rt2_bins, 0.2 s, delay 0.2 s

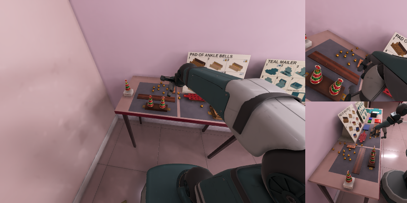R 497 79 178, 4 24 -97, 98 -19 0, 28, tips 16 17 107, 16 77 108, 7 43 74. Base. Camera 21 173 579, 70 0 -71, 0 -100 0

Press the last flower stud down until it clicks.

0 133 147 119 130 128 135 201 128 128 127 128 130 127 128 128 127 128 128 128
